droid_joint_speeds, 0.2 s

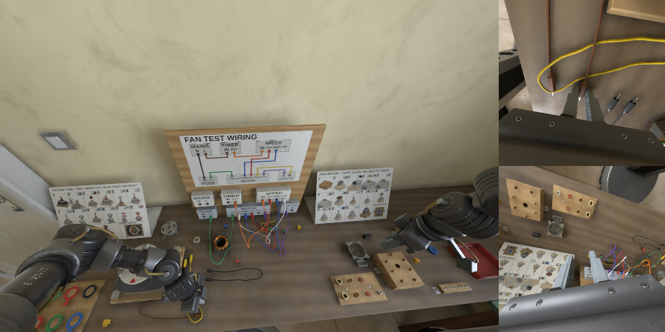R joints 68 89 -71 138 -77 -6 109, 325 -448 352, 17 11 -98, -48 88 1, 28. L joints 54 29 -122 100 -35 -34 54, 294 174 15, -1 -15 -99, 100 -8 0, 14. Torso joints 921. Base. Camera 134 -6 864, 74 -6 -67, -7 -100 0

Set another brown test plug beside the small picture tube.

[0.00, 0.00, 0.00, 0.00, 0.00, 0.00, 0.00, 0.74, 0.00, 0.01, 0.00, 0.01, 0.00, -0.01, 0.00, 1.00, 0.000, 0.000, 0.000, 0.00]
